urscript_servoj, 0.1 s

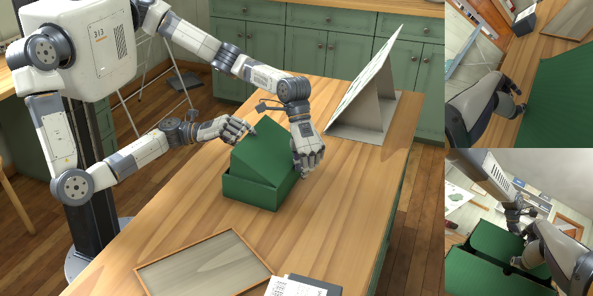R joints 21 19 -65 108 -66 -57 92, 540 30 925, 85 23 -48, 50 -2 87, 27, tips 15 18 124, 15 77 126, 6 43 74, -10 40 66, -21 39 59. L joints 61 10 -53 56 58 -60 -15, 705 15 872, 0 0 -100, -68 73 0, 11, tips 14 -29 124, 15 -66 126, 6 -44 74, -10 -40 66, -22 -39 59. Torso joints 696. Base. Camera 996 -985 1624, -39 74 -55, 89 45 -3
servoj([0.3739, 0.3318, -1.1346, 1.8780, -1.1579, -0.9984, 1.6091]) # right
rq_move(184) # right
set_thumb([0.015, 0.018, 0.124]) # right
set_index([0.015, 0.077, 0.126]) # right
set_middle([0.006, 0.043, 0.074]) # right
set_ring([-0.010, 0.040, 0.066]) # right
set_little([-0.021, 0.039, 0.059]) # right
servoj([1.0689, 0.1748, -0.9330, 0.9754, 1.0135, -1.0549, -0.2544]) # left
rq_move(226) # left
set_thumb([0.014, -0.029, 0.124]) # left
set_index([0.015, -0.066, 0.126]) # left
set_middle([0.006, -0.044, 0.074]) # left
set_ring([-0.010, -0.040, 0.066]) # left
set_little([-0.022, -0.039, 0.059]) # left
set_torso([0.696])
set_base([0.000, 0.000, 0.0000])

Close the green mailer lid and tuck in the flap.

servoj([0.3616, 0.3320, -1.1450, 1.8516, -1.2145, -0.9953, 1.6572]) # right
rq_move(189) # right
set_index([0.015, 0.074, 0.125]) # right
set_middle([0.007, 0.044, 0.074]) # right
set_ring([-0.010, 0.040, 0.067]) # right
servoj([1.0653, 0.1774, -0.9339, 0.9823, 1.0110, -1.0548, -0.2482]) # left
rq_move(216) # left
set_thumb([0.018, -0.025, 0.125]) # left
set_index([0.015, -0.065, 0.125]) # left
set_base([0.000, 0.000, -0.0003])
